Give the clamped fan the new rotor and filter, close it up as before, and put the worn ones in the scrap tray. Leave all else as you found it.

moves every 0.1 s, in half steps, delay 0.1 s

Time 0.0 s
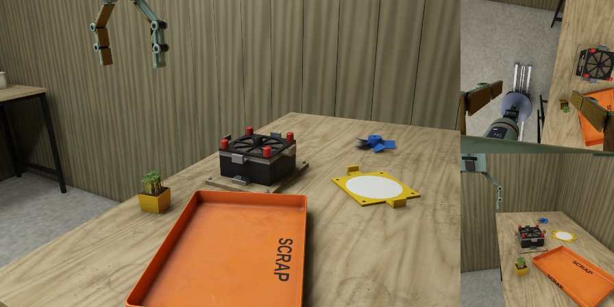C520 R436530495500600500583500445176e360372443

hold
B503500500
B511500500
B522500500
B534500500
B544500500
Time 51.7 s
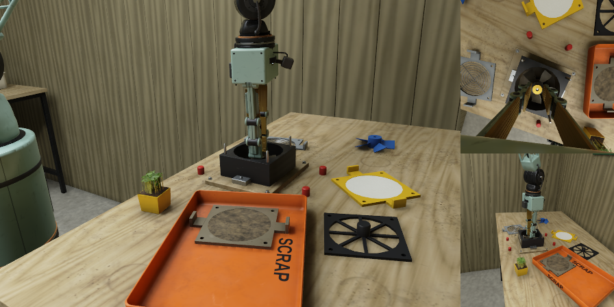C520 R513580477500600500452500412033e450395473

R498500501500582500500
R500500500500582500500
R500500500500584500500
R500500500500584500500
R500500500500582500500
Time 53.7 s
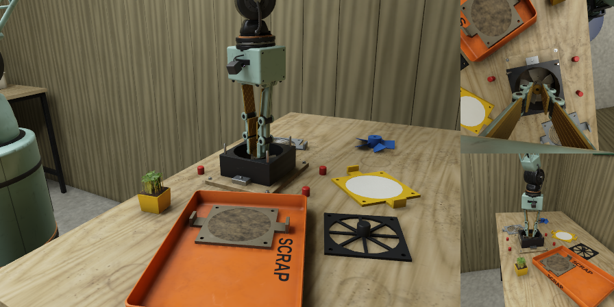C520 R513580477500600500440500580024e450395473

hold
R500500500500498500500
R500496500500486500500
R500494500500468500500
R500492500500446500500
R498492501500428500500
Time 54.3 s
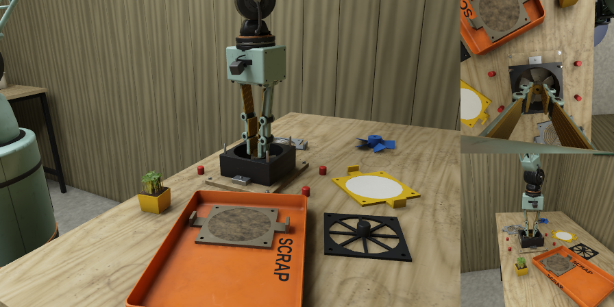C520 R513580477500600500423500564024e450395473

R498492501500418500500
R498492501500418500500
R500492500500418500500
R498492501500418500500
R498492501500416500500
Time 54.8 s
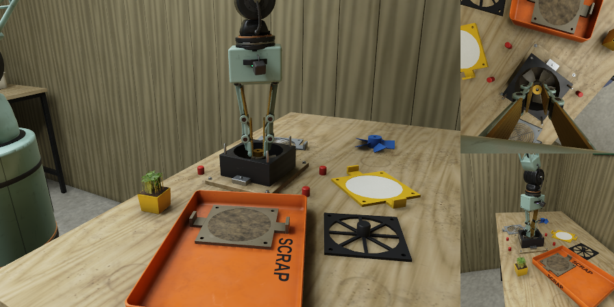C520 R513580477500600500400500495024e450395473

R498492501500416500500
R498492501500418500500
R498492501500418500500
R498492501500418500500
R498492501500416500500
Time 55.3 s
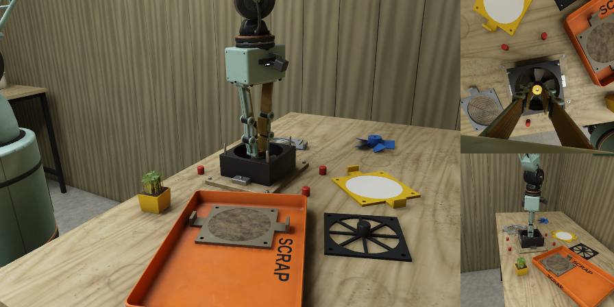C520 R513580477500600500431500427024e450395473

R498492501500416500500
R498494501500418500500
R498494501500418500500
R498494501500416500500
R498494501500416500500
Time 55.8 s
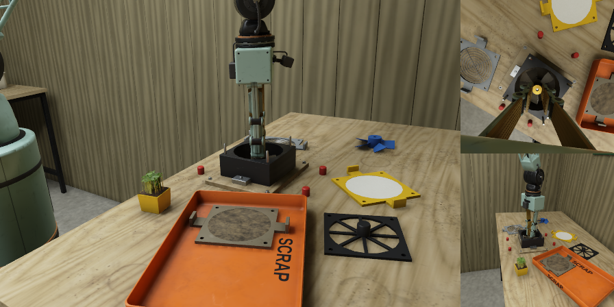C520 R513579477501600500501500400024e450395473

R498494501498418501500
R498494501498418501500
R498494501500418500500
R498494501500416500500
R498494501500416500500
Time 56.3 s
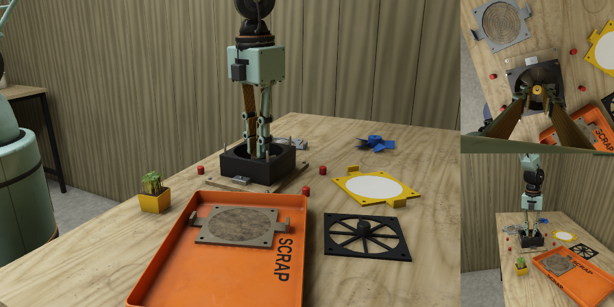C520 R513579477500600500570500428024e450395473

R498494501500418500500
R500494500500418500500
R500494500500418500500
R500494500500418500500
R500494500500416500500
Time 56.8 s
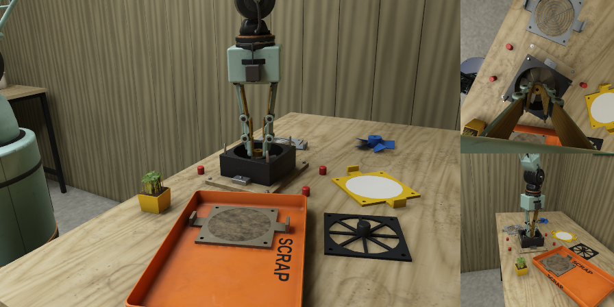C520 R513579477500600500600500496024e450395473

R500494500500416500500
R500494500500418500500
R500494500500418500500
R500494500500416500500
R500494500500416500500
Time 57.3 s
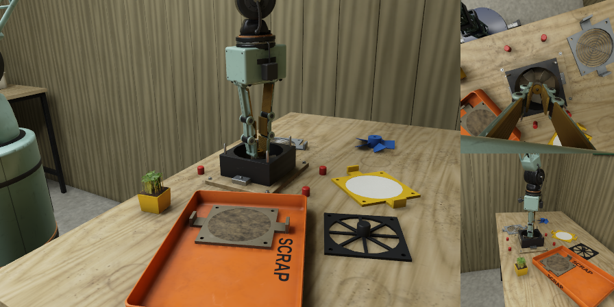C520 R513579477500600501575500566024e450395473

R500494500499418498500
R500494500500418500500
R500494500500420500500
R500494500500444500500
hold
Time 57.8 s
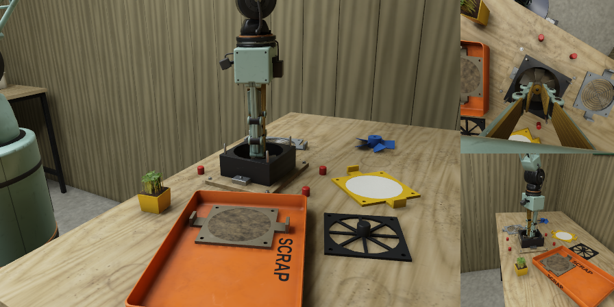C520 R513579477500600500516500599024e450395473

R500494500500496500500
hold
R500494500500500500510
R500494500500500500509
hold
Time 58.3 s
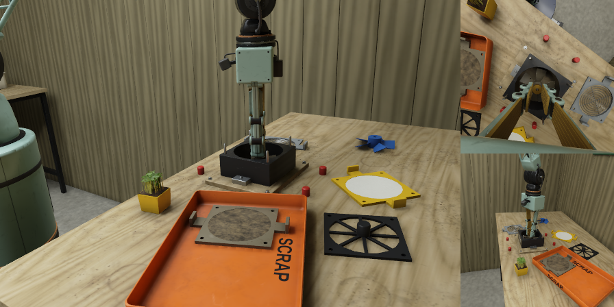C520 R513578477500600500514500599034e450394473

hold
hold
R498504501500514500500
R500506500500530500500
R500504500500552500500
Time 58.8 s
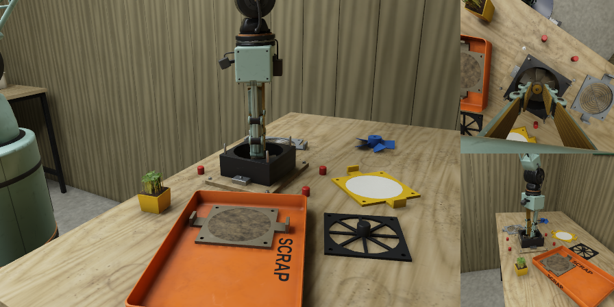C520 R513579477500600500524500597033e450395473

R500502500500570500500
R500500500500582500500
R500500500500584500500
R500500500500584500500
R500500500500582500500
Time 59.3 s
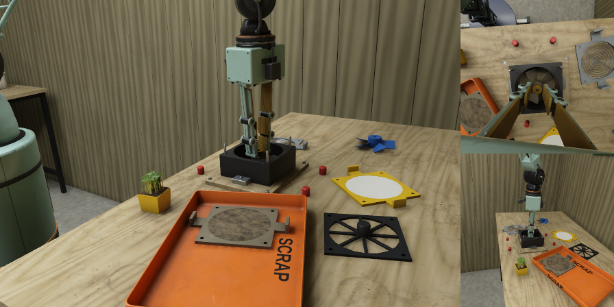C520 R513579477500600500582500558033e450395473

R500500500500582500500
R500498500500582500500
R500500500500582500500
R500500500500582500500
R500500500500582500500
